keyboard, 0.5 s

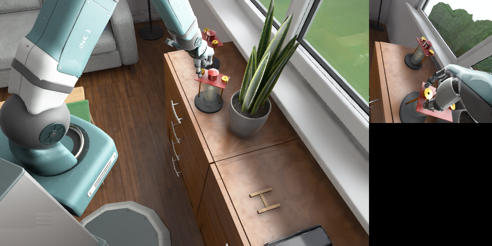R 86 645 729, -1 100 -2, 64 2 77, 14, tips 5 26 125, 25 66 126, 7 43 70. Base. Camera 810, 3 80 59, 100 -3 0

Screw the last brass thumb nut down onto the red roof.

> x14 thumb 9 11 -1 index -4 -12 -2
